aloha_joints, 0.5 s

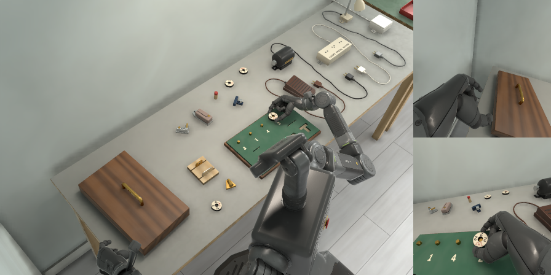R joints -37 30 73 106 99 -68 10, 239 -559 44, 46 58 -67, 79 -62 0, 23, tips 16 21 124, 14 73 125, 6 44 68, -10 41 60, -21 40 55. L joints 32 43 12 124 68 -87 55, 476 260 182, 15 -70 -70, -98 -21 -1, 38, tips 15 -10 124, 15 -83 125, 7 -44 74, -10 -40 66, -21 -39 60. Torso joints 191. Base. Camera 59 637 1406, 23 -56 -80, -91 -41 3
[0.551, 0.749, 0.202, 2.158, 1.181, -1.517, 0.964, 0.39, 0.015, -0.010, 0.124, 0.015, -0.083, 0.125, 0.007, -0.044, 0.074, -0.010, -0.040, 0.066, -0.021, -0.039, 0.060, -0.653, 0.522, 1.275, 1.857, 1.732, -1.189, 0.169, 0.24, 0.016, 0.021, 0.124, 0.014, 0.073, 0.125, 0.006, 0.044, 0.068, -0.010, 0.041, 0.060, -0.021, 0.040, 0.055, 0.191, 0.000, 0.000, 0.000]

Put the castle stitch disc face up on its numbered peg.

[0.551, 0.749, 0.202, 2.158, 1.181, -1.517, 0.964, 0.40, 0.014, -0.010, 0.124, 0.014, -0.084, 0.125, 0.006, -0.044, 0.075, -0.009, -0.040, 0.066, -0.021, -0.039, 0.061, -0.649, 0.516, 1.266, 1.854, 1.728, -1.185, 0.158, 0.09, 0.016, 0.025, 0.124, 0.015, 0.069, 0.125, 0.006, 0.044, 0.068, -0.010, 0.041, 0.060, -0.021, 0.040, 0.055, 0.191, 0.000, 0.000, 0.000]
